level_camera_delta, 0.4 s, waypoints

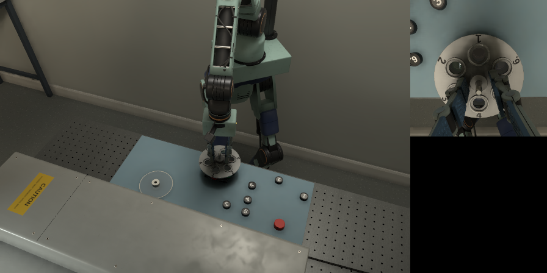R 26 857 713, 0 100 0, -99 1 11, 34. Camera 941, -2 73 68, 100 2 0

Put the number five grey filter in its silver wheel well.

R500480460500500500500
